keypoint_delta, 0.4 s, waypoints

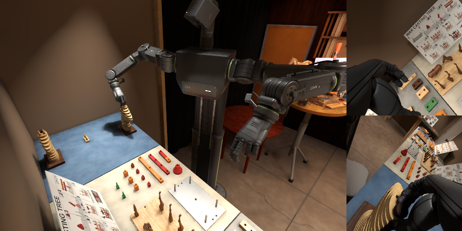R -372 563 1139, -1 100 0, 58 1 -82, 25, tips 12 21 104, 20 58 105, 5 58 105, -9 34 50, -18 34 45. L 198 368 400, 0 100 0, 80 0 61, 53, tips 12 -7 105, 20 -72 105, 5 -72 105, -8 -33 55, -18 -33 50. Base. Camera 789, -1 51 86, 100 2 0

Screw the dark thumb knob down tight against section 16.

R498501496489500477514499524t501503501i500497500m501500501r500500506l501499505 L500500500496501497504501502t500500500i500500500m500500500r500500500l500500499 B500500500
